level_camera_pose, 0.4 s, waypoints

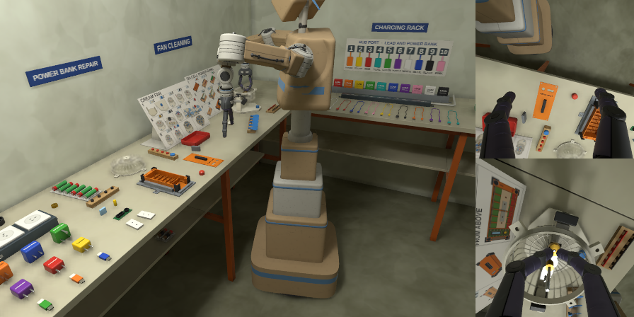R 31 608 2233, 0 100 0, 99 0 -17, 4, tips 0 -10 146, 0 10 146. L -62 538 1355, -1 100 0, -19 0 -98, 126, tips 0 75 146, 0 -74 147. Base. Camera 1587, -2 46 89, 100 4 0
R508652808500600500599500483004t500500500i500500500 L484635589499600500481500402126t500500500i500500500 B500500500

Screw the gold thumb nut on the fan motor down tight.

R508653808500600500541500409004t500499500
